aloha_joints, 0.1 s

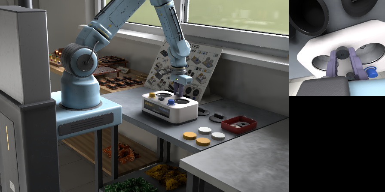R joints 8 40 -1 117 -5 27 -13, 507 -71 96, 0 0 -100, -9 -100 0, 24. Torso joints 510. Base. Camera -598 -1191 556, 61 74 -29, 78 -63 2
[0.137, 0.693, -0.026, 2.037, -0.080, 0.478, -0.223, 0.33, 0.510, 0.000, 0.000, 0.000]

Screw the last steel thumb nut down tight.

[0.049, 0.714, -0.149, 2.001, 0.116, 0.508, 0.111, 0.21, 0.510, 0.000, 0.000, 0.000]
